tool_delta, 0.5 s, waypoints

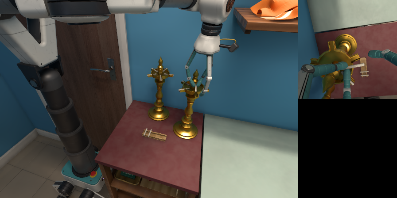R 191 330 533, -1 100 8, -83 4 -56, 35, tips 0 -6 200, 48 28 199, -9 4 201. Camera 638, 0 60 80, 100 1 0

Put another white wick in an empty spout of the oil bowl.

R501497500500500499485t500504498i500500500m504494498
